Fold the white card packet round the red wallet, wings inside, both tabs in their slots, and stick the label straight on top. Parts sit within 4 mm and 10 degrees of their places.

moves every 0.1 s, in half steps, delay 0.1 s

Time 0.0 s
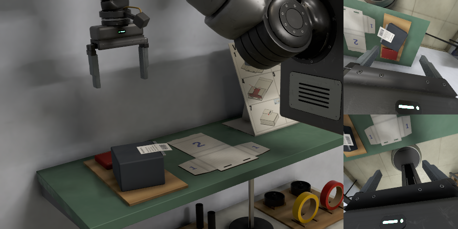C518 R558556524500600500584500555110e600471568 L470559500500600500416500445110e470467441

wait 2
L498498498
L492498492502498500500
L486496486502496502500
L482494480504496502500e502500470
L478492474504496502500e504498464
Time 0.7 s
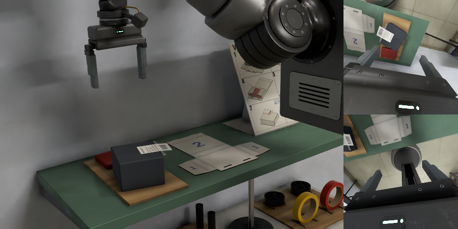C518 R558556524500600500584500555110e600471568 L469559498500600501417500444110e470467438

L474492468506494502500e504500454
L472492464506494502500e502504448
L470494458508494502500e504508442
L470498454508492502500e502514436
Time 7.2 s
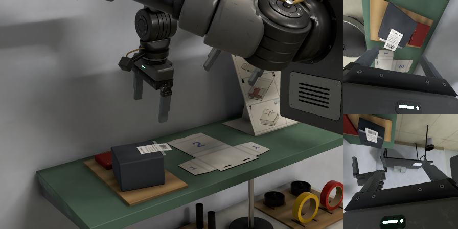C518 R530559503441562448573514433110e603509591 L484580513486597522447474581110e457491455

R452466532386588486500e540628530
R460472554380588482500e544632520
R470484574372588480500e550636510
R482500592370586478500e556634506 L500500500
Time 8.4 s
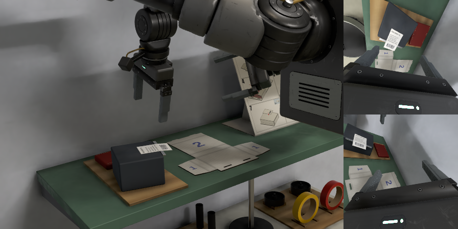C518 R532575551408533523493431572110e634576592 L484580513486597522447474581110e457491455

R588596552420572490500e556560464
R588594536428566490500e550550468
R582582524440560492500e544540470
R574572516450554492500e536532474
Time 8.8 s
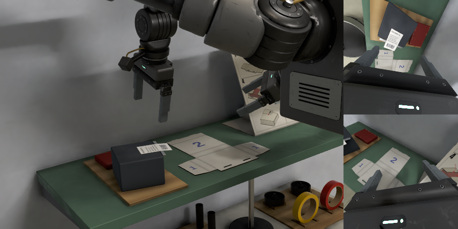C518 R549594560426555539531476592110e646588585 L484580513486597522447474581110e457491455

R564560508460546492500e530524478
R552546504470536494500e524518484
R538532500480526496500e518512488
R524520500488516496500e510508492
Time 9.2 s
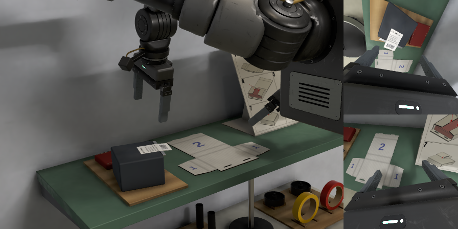C518 R561605561440568542556498583110e653593580 L484580513486597522447474581110e457491455

R510508500e502502496
hold
R500500500500500500500
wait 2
R500498500 L500496500
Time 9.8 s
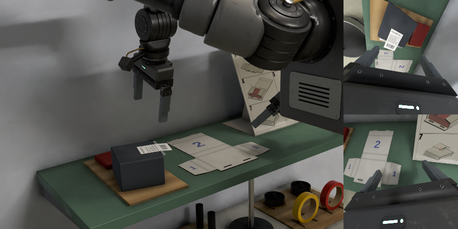C518 R563607561443571542560500580110e654594579 L484580513486597522447474581110e457491455

R500488500e500490500 L500488500e502486502
R500474500e500474500 L500474500e502472502
R500460500e500458500 L500460500e502458502
R500450500e498452500 L502450498e502450500
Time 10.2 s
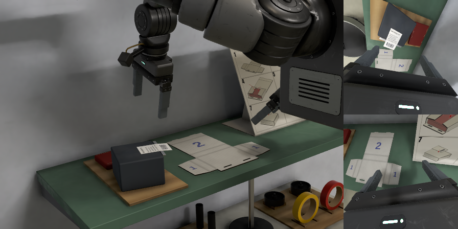C518 R563603561443571542560500580110e654592579 L484577513486597522447474581110e457488455

R500438500e494450500 L500440498e502444498
R500440498e494450500 L500442500e502446498
R500448500e498450500 L500446500e500450500
R500452500e500452500 L500450500e500452502
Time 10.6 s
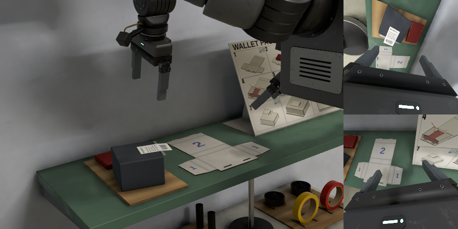C518 R563592561443571542560500580110e653583579 L484565513486597522447474581110e457478455

R500454500e502452500 L500452500e500452502
R502450500e500450500 L500452500e500450502
R502450500e500450502 L500450500e500450502
R500452500e500452502 L500452500e500452502
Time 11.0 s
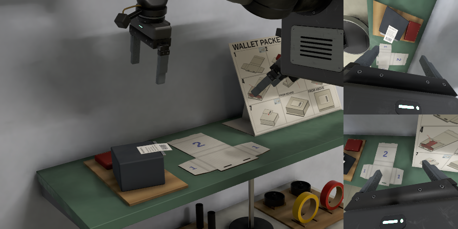C518 R563582561443571542560500580110e653573579 L484556513486597522447474581110e457468455

R500454500e500454500 L500452500e500454502
R500456500e500454500 L500456500e500456502
R500464500e504456500 L500464500e498460506
R498500500 L498500502500500500500
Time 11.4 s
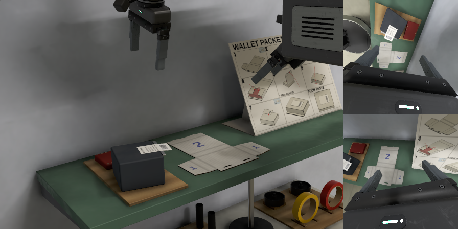C518 R563576561443571542560500580110e653564579 L485549512486597522447474581110e457460455

hold
hold
hold
hold
L500524500
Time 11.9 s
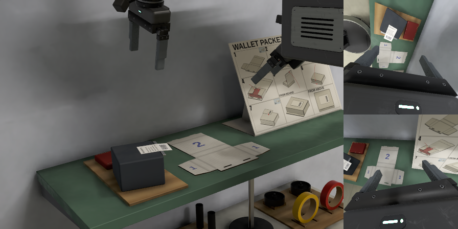C518 R563575561443571542560500580110e653564579 L484549512486597521447475581110e457460455

L500552502
L494582506
L486598514500500500497
L474604526494500496500e486570534
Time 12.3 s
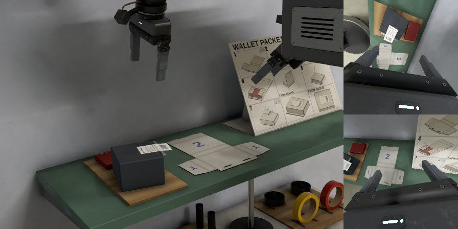C518 R563575561443571542560500580110e653564579 L484558513486597521447475581110e456466458

R500500500 L462598540490502492495e492564536
L452588552488502492500
L446580558486502492500
L444578562486500490500
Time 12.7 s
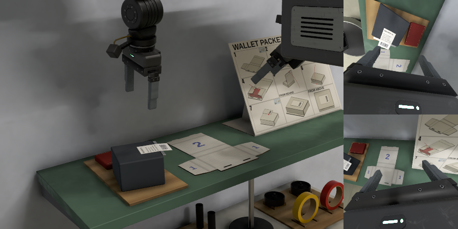C518 R563575561443571542560500580110e653564579 L477577520490598515447482583104e454479466

L442576562486500490495
L442574560488502492500
L446568558488502492500
L458554546492500494500
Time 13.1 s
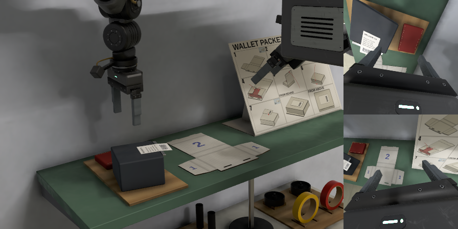C518 R563575561443571542560500580110e653564579 L465594533497600504447495584099e458493482

L470536534494500496500e524526548
L484518518e516512526
Le504502512
hold
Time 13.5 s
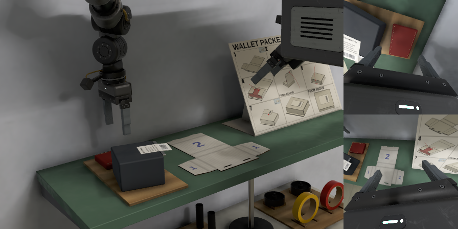C518 R563575561443571542560500580110e653564579 L460601539500600500447500585099e461496488

hold
hold
L500518502
L498538502
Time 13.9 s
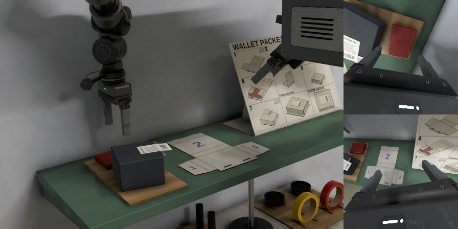C518 R563575561443571542560500580110e653564579 L460601539500600500447500585099e461497488

L498560502
L498568502e510558510
L500564500e510556508
L502548500e508542504
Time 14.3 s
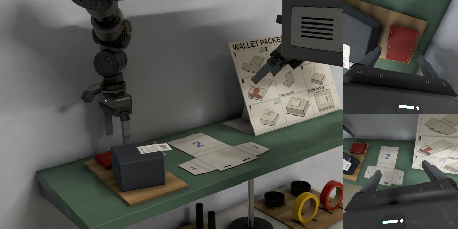C518 R563575561443571542560500580110e653564579 L459611539500600500447500585099e463504490

L500524500
hold
L500500500
hold
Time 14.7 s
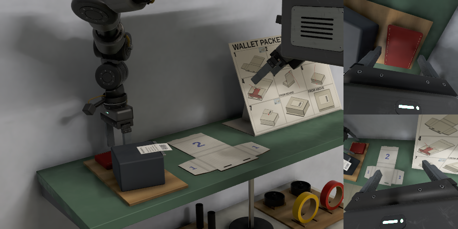C518 R563575561443571542560500580110e653564579 L459618539500600500447500585099e464510491

hold
L500510500
L500520500
L500526500
L500524500
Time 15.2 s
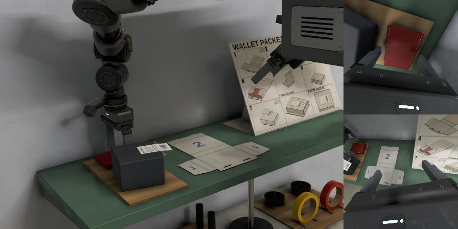C518 R563575561443571542560500580110e653564579 L459619539500600500447500585099e465511491

L500516500
L502506500
hold
L502498500500500500479
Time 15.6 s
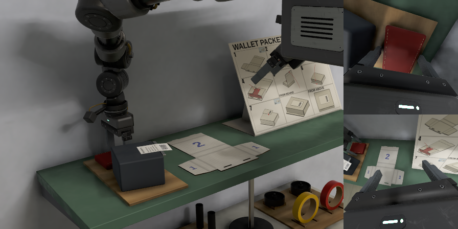C518 R563575561443571542560500580110e653564579 L459623539500600500447500585099e465514492

hold
L500500500
hold
hold
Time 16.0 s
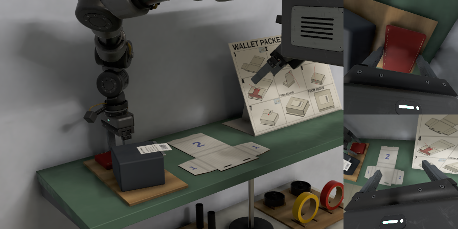C518 R563575561443571542560500580110e653564579 L460623539500600500447500585086e465514492

hold
hold
L500500500500500500490
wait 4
R502514498500502498490 L504478502
R502530498500504498479 L512458506
R502542496500506496500 L540452524
R504546496500506496474 L568464538
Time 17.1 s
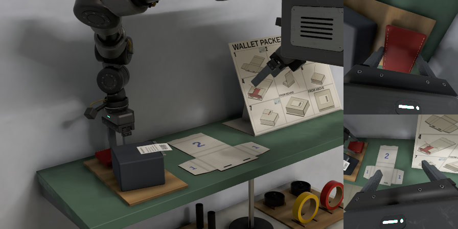C518 R563577561444571543561499579100e654564579 L460619540500600500447500585085e465511491

R504550496500508496500 L588478552
R506556498500508494486 L594488554e540496556
R504556496500508494500 L600494548
R504556494500506494485 L602494536
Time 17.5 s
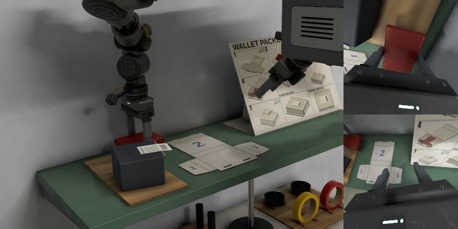C518 R564587561449573546565497576061e654564579 L476614549500600500447500585085e469509499

R502556494500508494500 L608496516
R504556494500508494486 L608498500
R504556494500508494500 L606502482
R504556494500508494485 L604504468500498500500e518512516
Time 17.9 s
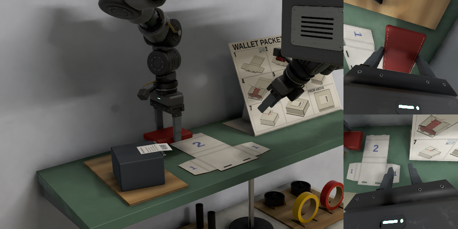C518 R564599560454574549569494572033e651563580 L496613553500600500447500585085e476510506

R504556494498508494500 L604506460e520510518
R504556494498508494490 L602506458
R504552494500506494500 L598506460
R502546494500506496493 L592504464
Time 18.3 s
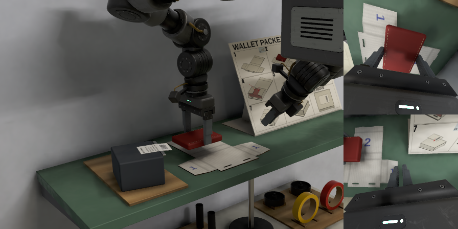C518 R565611559461576551573492568007e646564579 L519614545500600501446499584085e482514511

R502538496500504496500 L574504470
R502530496500504498500 L552502478
R502518498 L526500488
L510500496
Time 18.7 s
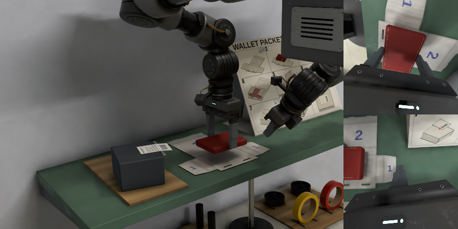C518 R565618558464577553574490566000e643564579 L532615540500600500446499584085e486516514

hold
hold
L500498500500498500500
hold
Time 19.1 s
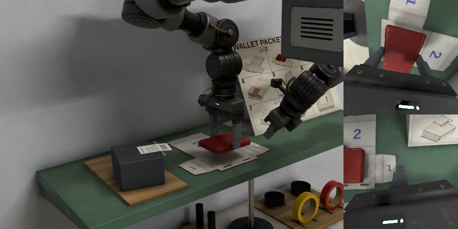C518 R565619558464577553575490566000e643564579 L533615539500600500446500584085e487516514

hold
hold
L500522500
L502540498
L502546498
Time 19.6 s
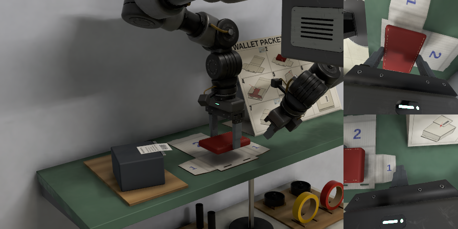C518 R565619558464577553575490566000e643564579 L533618539500600500445500584085e487519514

L502534500500500500512e508518500
L502520500
L500508500
hold
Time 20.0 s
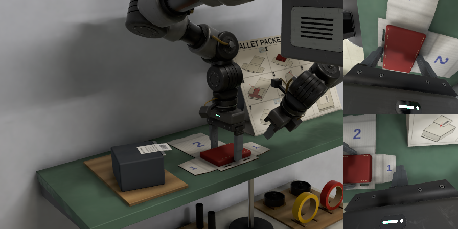C518 R565619558464577553575490566000e643563579 L533624539500600500445500584097e489522514

L498496500
R498504498 L496478498
R498506498 L490460496500500498479
R498508498 L470464486492500494500
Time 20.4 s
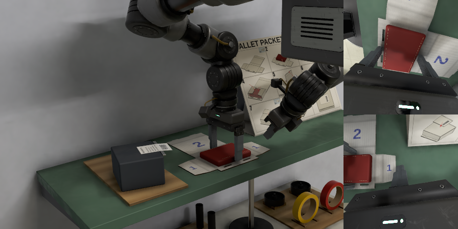C518 R565619558464577553575490566000e642563579 L533621539500600500445500584097e487519513

R498508498 L448480474484502488463
R498510498 L432494468478504484500
R496510498 L426500466478504484471
R498510498 L426502466478504484500
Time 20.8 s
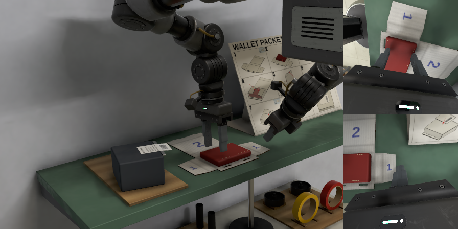C518 R565621558464577553575490566000e641563579 L524617535506599491446511584056e480517508

R500508498 L426502464478504484472e472490474
R500508500 L426500466478504484500
R500506500 L426500466478504484479
R500508500 L436506470480504486500
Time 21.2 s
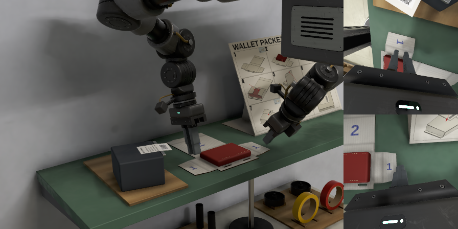C518 R565623557464577553575490566000e640562580 L508618528518595474452531582007e473515501

R500508500 L450514478484504490500
R500508500 L470522486490502494500
R502506500 L486528494
R500506500 L496532496
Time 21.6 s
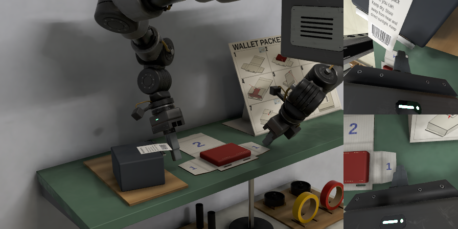C518 R565624557464577553575490566000e639562580 L499621524524591465456542579000e474518502

R500506498 L498530498
L500520500
R500506498498498498500
hold
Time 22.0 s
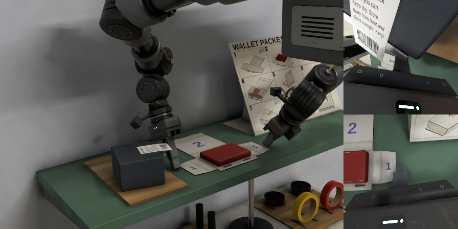C518 R565624557464577553575490566000e639562580 L499625523524591465456542579000e476521503

hold
hold
R498502498 L504502504
R494500496 L508500506
R492500494 L510500508
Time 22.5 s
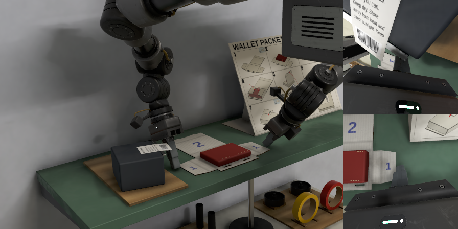C518 R565624557464577553574489566000e639562580 L499625523523591465455542579000e476521503

R492500494500500500500 L512500506
R494500494 L510500506
R494500496 L508500504
hold
